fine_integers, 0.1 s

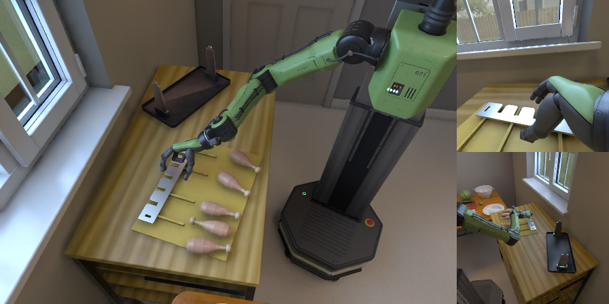R 530 -546 67, 65 -2 -76, 14 -98 15, 65, tips 15 6 125, 24 87 125, 6 86 125, -10 40 66. Base. Camera 1003 -81 913, -57 -32 -76, -49 87 1
53008,-54580,6708,28498,2768,10554,6536,1515,624,12452,2371,8671,12529,607,8649,12531,-984,3987,6617,0,0,0

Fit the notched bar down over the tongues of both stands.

53294,-54886,6660,28566,2698,10135,6252,1515,924,12452,2371,8471,12529,607,8449,12531,-986,3986,6627,1,0,-3
